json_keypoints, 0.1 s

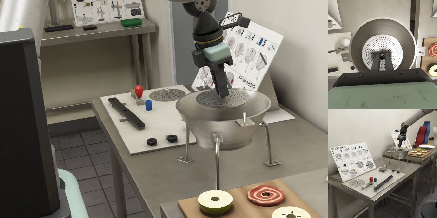R 179 -481 1004, 0 -21 -98, -100 -1 0, 13. Base. Camera -955 -28 1434, 90 -24 -36, -29 -96 -7
{"arm": {"points": [179.1, -456.4, 1121.0, 195.8, -481.1, 1003.6, 162.9, -481.3, 1003.6]}, "base": [0.0, 0.0, 0.000]}

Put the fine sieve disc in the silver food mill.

{"arm": {"points": [180.0, -456.4, 1110.7, 190.3, -481.1, 993.3, 170.3, -481.3, 993.3]}, "base": [-0.2, 0.0, 0.000]}
